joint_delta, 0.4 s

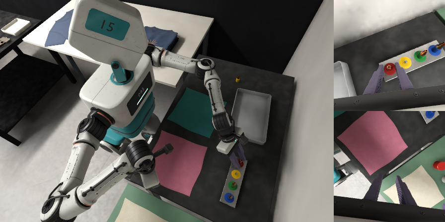R joints 118 66 -86 116 115 -111 11, 350 -299 167, 0 0 -100, 70 -71 0, 40. L joints 89 4 -86 67 65 -74 51, 641 -46 36, 49 -13 -86, -25 -97 0, 36. Torso joints 239. Base. Camera 546 -437 945, -30 47 -83, 90 43 -8

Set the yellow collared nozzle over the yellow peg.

R500500500501500500500500 L511499509499508488495504 B500500500
